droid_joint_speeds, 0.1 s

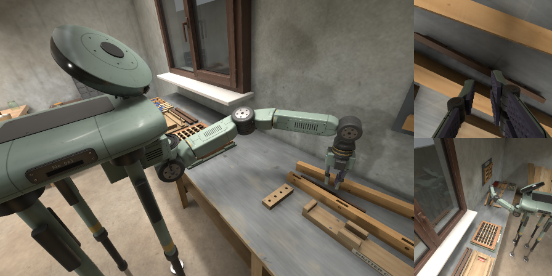R joints 7 107 100 59 70 90 -93, 754 -382 72, 0 0 -100, 48 -88 0, 21. Torso joints 564. Base. Camera 89 -610 672, 41 75 -52, 84 -53 -12

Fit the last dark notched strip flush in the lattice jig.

[0.03, 0.03, 0.11, -0.05, -0.09, -0.05, -1.30, 0.82, 0.000, 0.000, 0.000, 0.00]
